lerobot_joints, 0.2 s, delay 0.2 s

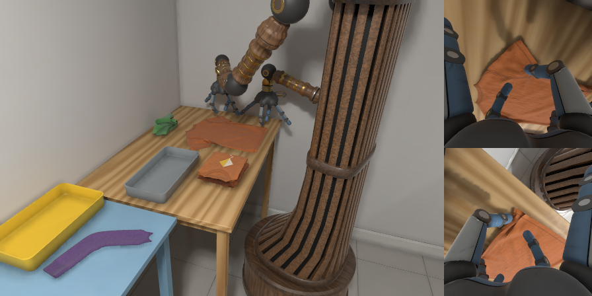R joints -4 -17 -4 123 -1 -107 -93, 397 -187 860, 0 0 -100, -20 98 0, 42, tips 0 -31 179, 144 0 159, 0 31 179, -146 0 158. L joints -12 35 -35 67 19 -96 124, 665 -119 879, 0 1 -100, -18 -98 -1, 46, tips 0 33 179, 143 0 160, 0 -33 179, -146 0 158. Torso joints 529. Base. Camera -483 1291 1580, 55 -69 -47, -77 -63 2
{"right_j1.pos": -4.4, "right_j2.pos": -16.6, "right_j3.pos": -4.2, "right_j4.pos": 123.1, "right_j5.pos": -1.1, "right_j6.pos": -106.6, "right_j7.pos": -93.5, "right_grip.pos": 21, "right_thumb_x.pos": 0.0, "right_thumb_y.pos": -30.6, "right_thumb_z.pos": 178.9, "right_index_x.pos": 144.2, "right_index_y.pos": 0.0, "right_index_z.pos": 159.3, "right_middle_x.pos": -0.2, "right_middle_y.pos": 30.5, "right_middle_z.pos": 178.8, "right_ring_x.pos": -145.8, "right_ring_y.pos": 0.0, "right_ring_z.pos": 157.5, "left_j1.pos": -11.9, "left_j2.pos": 35.0, "left_j3.pos": -35.2, "left_j4.pos": 66.6, "left_j5.pos": 19.1, "left_j6.pos": -96.1, "left_j7.pos": 123.8, "left_grip.pos": 24, "left_thumb_x.pos": 0.0, "left_thumb_y.pos": 33.1, "left_thumb_z.pos": 178.9, "left_index_x.pos": 143.5, "left_index_y.pos": 0.0, "left_index_z.pos": 159.9, "left_middle_x.pos": 0.0, "left_middle_y.pos": -33.0, "left_middle_z.pos": 179.0, "left_ring_x.pos": -145.7, "left_ring_y.pos": 0.0, "left_ring_z.pos": 157.6, "t1.pos": 528.7, "forward.pos": 0.0, "left.pos": 0.0, "turn_left.pos": 0.0}

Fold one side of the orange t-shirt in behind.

{"right_j1.pos": -5.0, "right_j2.pos": -16.9, "right_j3.pos": -4.0, "right_j4.pos": 121.9, "right_j5.pos": -1.2, "right_j6.pos": -104.9, "right_j7.pos": -95.8, "right_grip.pos": 21, "right_thumb_x.pos": 0.0, "right_thumb_y.pos": -30.8, "right_thumb_z.pos": 179.0, "right_index_x.pos": 147.0, "right_index_y.pos": 0.0, "right_index_z.pos": 156.5, "right_middle_x.pos": -0.2, "right_middle_y.pos": 31.0, "right_middle_z.pos": 179.0, "right_ring_x.pos": -146.3, "right_ring_y.pos": 0.0, "right_ring_z.pos": 157.0, "left_j1.pos": -14.8, "left_j2.pos": 38.4, "left_j3.pos": -36.6, "left_j4.pos": 58.7, "left_j5.pos": 21.6, "left_j6.pos": -90.9, "left_j7.pos": 123.2, "left_grip.pos": 24, "left_thumb_x.pos": 0.0, "left_thumb_y.pos": 33.3, "left_thumb_z.pos": 179.0, "left_index_x.pos": 146.0, "left_index_y.pos": 0.0, "left_index_z.pos": 157.4, "left_middle_x.pos": 0.0, "left_middle_y.pos": -32.9, "left_middle_z.pos": 178.5, "left_ring_x.pos": -146.5, "left_ring_y.pos": 0.0, "left_ring_z.pos": 157.8, "t1.pos": 528.9, "forward.pos": -0.1, "left.pos": 0.0, "turn_left.pos": 0.0}
